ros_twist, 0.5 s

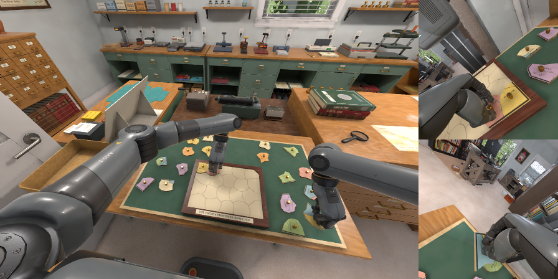R 348 -334 916, 0 0 -100, -97 -23 0, 2, tips 16 39 124, 24 56 125, 6 58 124, -13 41 58. L 515 51 871, -3 3 -100, 100 -2 -3, 17, tips 16 -31 124, 25 -64 126, 6 -65 125, -13 -42 59. Base. Camera 130 12 1441, 70 11 -71, 15 -99 0

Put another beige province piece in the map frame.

right_twist: {linear: {x: 0.004, y: 0.282, z: 0.006}, angular: {x: 0.01, y: 0.00, z: -1.57}}
right_gripper: {position: 0.000}
right_thumb: {thumb_x: 0.000, thumb_y: 0.000, thumb_z: 0.000}
right_index: {index_x: 0.000, index_y: 0.000, index_z: 0.000}
right_middle: {middle_x: 0.000, middle_y: 0.000, middle_z: 0.000}
right_ring: {ring_x: 0.000, ring_y: 0.000, ring_z: 0.000}
left_twist: {linear: {x: -0.032, y: 0.084, z: 0.063}, angular: {x: -0.01, y: -0.02, z: 0.02}}
left_gripper: {position: 0.028}
left_thumb: {thumb_x: 0.000, thumb_y: 0.000, thumb_z: 0.000}
left_index: {index_x: 0.001, index_y: 0.004, index_z: -0.002}
left_middle: {middle_x: 0.000, middle_y: 0.000, middle_z: 0.000}
left_ring: {ring_x: 0.000, ring_y: 0.003, ring_z: 0.009}
cmd_vel: {linear: {x: 0.000, y: 0.000}, angular: {z: 0.000}}
